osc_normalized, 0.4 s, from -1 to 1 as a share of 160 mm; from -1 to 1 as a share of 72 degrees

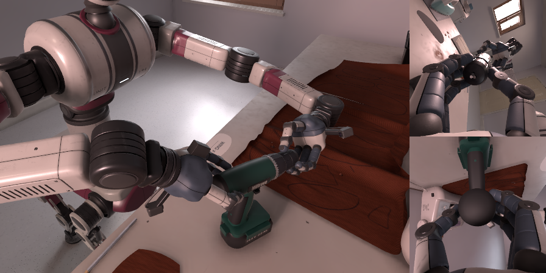R 721 -170 194, 35 68 -64, -89 45 0, 50, tips 0 -34 145, 23 26 146, 0 33 147, -23 28 146. L 792 -23 192, -10 -99 -1, -48 4 87, 35, tips 0 24 144, 23 -16 146, 0 -28 147, -23 -17 144. Camera 880 -495 580, -43 67 -60, 84 55 1

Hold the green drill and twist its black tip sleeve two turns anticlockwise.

[0.000, 0.000, 0.000, 0.000, 0.000, 0.000, 0.44, 0.000, 0.000, 0.000, 0.000, 0.000, 0.000, 0.000, 0.000, 0.000, 0.000, 0.000, 0.000, -0.001, 0.000, -0.001, 0.055, 0.651, -0.002, 0.69, 0.000, 0.021, 0.007, 0.000, -0.029, 0.007, 0.000, -0.033, 0.021, 0.000, -0.013, 0.001]
